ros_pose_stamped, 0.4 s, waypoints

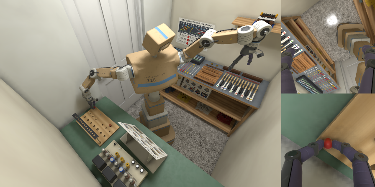R -164 -656 36, 0 0 -100, 93 -36 0, 11, tips 0 -14 145, 0 13 146. L 387 436 647, 0 0 -100, 0 -100 0, 126, tips 0 75 146, 0 -74 147. Base. Camera 880 -359 1227, -65 16 -74, 31 95 -7
right_pose: {position: {x: -0.1641, y: -0.6559, z: 0.0361}, orientation: {x: -0.824, y: -0.566, z: -0.001, w: 0.001}}
right_gripper: {position: 0.0111}
right_thumb: {thumb_x: 0.0000, thumb_y: -0.0144, thumb_z: 0.1454}
right_index: {index_x: 0.0000, index_y: 0.0133, index_z: 0.1456}
left_pose: {position: {x: 0.3870, y: 0.4359, z: 0.6471}, orientation: {x: -1.000, y: 0.001, z: -0.001, w: 0.001}}
left_gripper: {position: 0.1261}
left_thumb: {thumb_x: 0.0000, thumb_y: 0.0746, thumb_z: 0.1460}
left_index: {index_x: 0.0000, index_y: -0.0741, index_z: 0.1465}
base: {forward: 0.0000, left: 0.0000, turn_left: 0.000}

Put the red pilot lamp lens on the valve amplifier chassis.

right_pose: {position: {x: -0.1371, y: -0.6538, z: 0.0523}, orientation: {x: -0.824, y: -0.567, z: -0.001, w: 0.000}}
right_gripper: {position: 0.0003}
right_thumb: {thumb_x: 0.0000, thumb_y: 0.0079, thumb_z: 0.1340}
right_index: {index_x: 0.0000, index_y: -0.0174, index_z: 0.1277}
left_pose: {position: {x: 0.3875, y: 0.4362, z: 0.6475}, orientation: {x: -1.000, y: 0.000, z: 0.001, w: 0.000}}
base: {forward: -0.0007, left: -0.0003, turn_left: -0.001}
